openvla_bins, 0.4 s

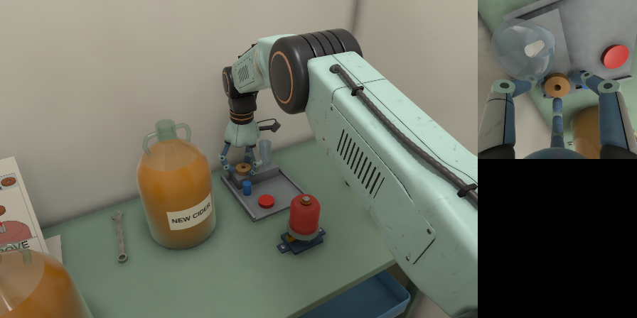R 12 20 933, 3 81 59, -33 56 -76, 51, tips 0 -34 147, 29 17 146, -29 17 146. Base. Camera 622, -3 -81 -58

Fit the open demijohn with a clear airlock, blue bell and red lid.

128 128 128 128 128 128 63 128 132 128 125 127 128 131 127 128 128 128 128
